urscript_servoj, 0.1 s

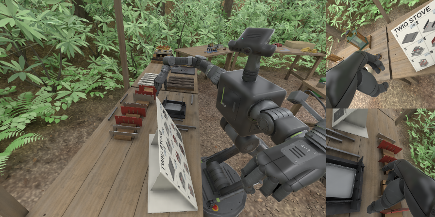R joints 124 92 -108 116 108 -64 -24, 400 -359 132, 0 0 -100, 69 72 0, 69, tips 15 -10 123, 16 105 124, 6 44 74, -10 40 66, -22 39 60. L joints -2 86 64 113 95 -108 20, 321 456 323, 0 0 -100, -100 0 0, 30, tips 15 -24 124, 24 -70 125, 6 -70 125, -10 -40 66, -22 -39 60. Torso joints 210. Base. Camera 577 595 644, -16 -81 -56, -98 18 4
servoj([2.1676, 1.5992, -1.8878, 2.0186, 1.8801, -1.1136, -0.4263]) # right
rq_move(71) # right
set_thumb([0.015, -0.010, 0.123]) # right
set_index([0.016, 0.105, 0.124]) # right
set_middle([0.006, 0.044, 0.074]) # right
set_ring([-0.010, 0.040, 0.066]) # right
set_little([-0.022, 0.039, 0.060]) # right
servoj([-0.0317, 1.4969, 1.1235, 1.9702, 1.6524, -1.8850, 0.3527]) # left
rq_move(174) # left
set_thumb([0.015, -0.024, 0.124]) # left
set_index([0.024, -0.070, 0.125]) # left
set_middle([0.006, -0.070, 0.125]) # left
set_ring([-0.010, -0.040, 0.066]) # left
set_little([-0.022, -0.039, 0.060]) # left
set_torso([0.210])
set_base([0.000, 0.000, 0.0000])

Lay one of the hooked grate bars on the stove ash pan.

servoj([2.1517, 1.6511, -1.8910, 1.9725, 1.9633, -1.1565, -0.6208]) # right
rq_move(122) # right
set_thumb([0.015, 0.004, 0.123]) # right
set_index([0.014, 0.090, 0.124]) # right
set_ring([-0.010, 0.040, 0.065]) # right
set_little([-0.021, 0.039, 0.060]) # right
set_middle([0.007, -0.069, 0.125]) # left
set_ring([-0.009, -0.040, 0.066]) # left
set_little([-0.021, -0.039, 0.060]) # left
set_base([0.000, 0.000, -0.0002])
